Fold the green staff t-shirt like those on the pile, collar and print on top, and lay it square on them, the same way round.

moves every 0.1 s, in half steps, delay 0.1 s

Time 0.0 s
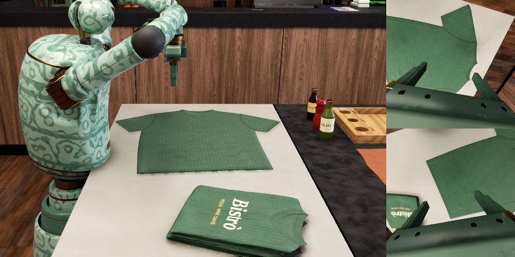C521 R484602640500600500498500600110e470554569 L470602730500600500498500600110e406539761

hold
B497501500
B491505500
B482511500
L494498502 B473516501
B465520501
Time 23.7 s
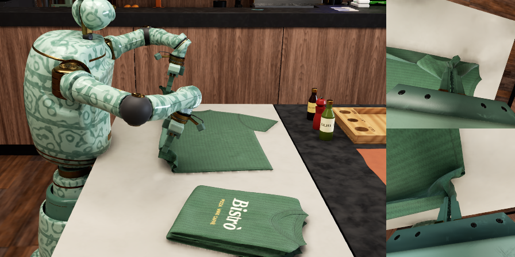C521 R476663623459591500501500400004e462602562 L473641737471596500499500600004e445588794

R518506498501500508500 L547520502499500504500
R518506498499500509500 L547522502499498504500
R517506501499498509500 L545524502500498506500
R517506501501498508500 L543524503500500506500
R515508501501500508500 L539526502500500506500
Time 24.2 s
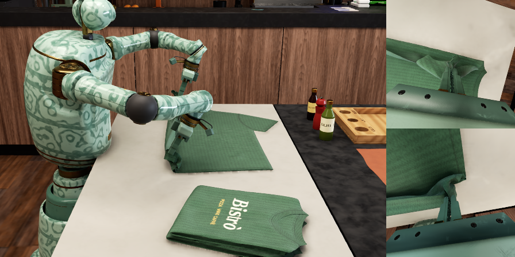C521 R481664623451587499502500400004e465602567 L485647738465594499498500600004e453591788

R515510499500500506500 L538528500499500504500
R515510499500500506500 L536530501499500504500
R515510499500500506500 L536532501501500504500
R513510500500500506500 L534534502501500504500
R513512500500500506500 L532536502499500504500
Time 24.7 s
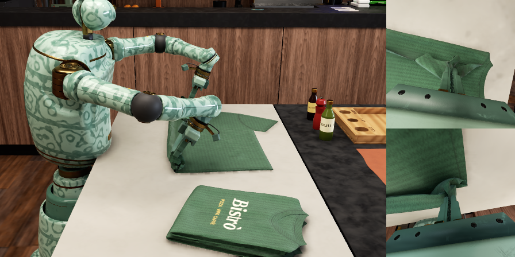C521 R485667623446584499502500400004e468603572 L496655738460592499498500600004e460596781

R513512500500500506500 L530538503499500504500
R511512501500500506500 L530542501499500504500
R511514501500500506500 L528542501501500504500
R509514501499500504500 L523540501501500504500
R506508500 L515526501
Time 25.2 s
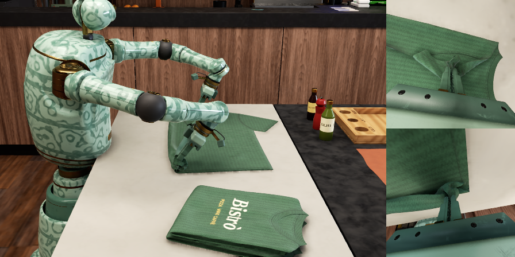C521 R489671623441581499501500400004e470605577 L504665739455589499498500600004e466602772

L504510501500500500500
R497498499500498500500
hold
R498500501501500502500 L500498500
R500500500
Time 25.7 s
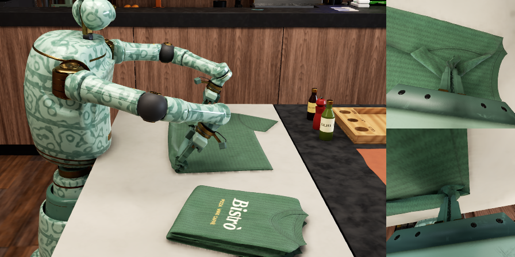C521 R489671623440580499502500400004e470605578 L505668739455589499498500600004e466603771

hold
hold
hold
R496498499 L491496499499500503500
R491498499499500504500 L485494499500500506500
R489496497 L481494500501500508500
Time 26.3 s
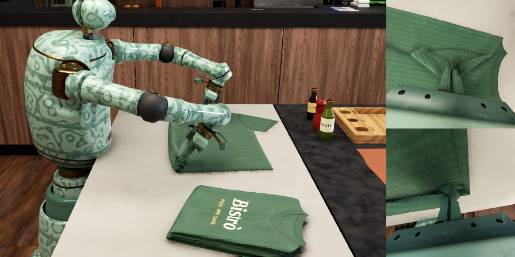C521 R489671623440580499502500400004e470605578 L504668739454589499498500600004e466603772

R489496497499500504500 L481494500501500508500
R489496497499500504500 L479494500498500507500
R489498497500500506500 L481494500498500507500
R489498499 L481494500501500508500
R489496499501500504500 L483494499501500508500
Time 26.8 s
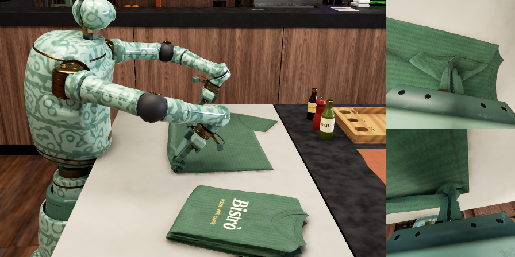C521 R486671622436577499502500400004e470605577 L499666739448585499498500600004e466602773

R491496499 L487496498
hold
hold
hold
hold
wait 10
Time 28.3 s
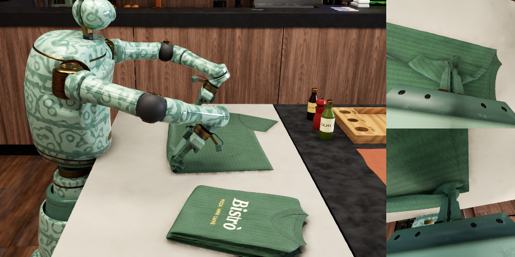C521 R485670622435576499501500400004e470605577 L497666739445584499498500600004e466602773

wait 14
R504500501 L511500501499500498500
R510500499 L521502501501500496500
R513500500 L525504500500500494500
R512500498 L523504499500500494500
R510498499 L519504500
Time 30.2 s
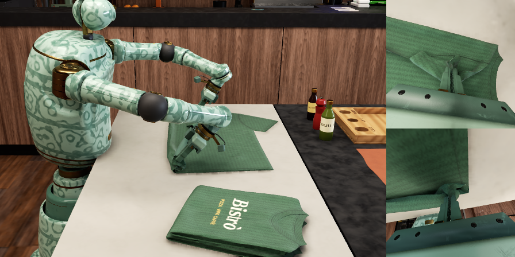C521 R488670622435576499501500400004e471605579 L502667739448586499498500600004e467603770

R508498499 L517502501501500496500
R506498500 L513502502500500494500
R504500499500500500513 L509500501500500494515
R504500499 L504500501
R501500497500500500523 L502498499501500497521
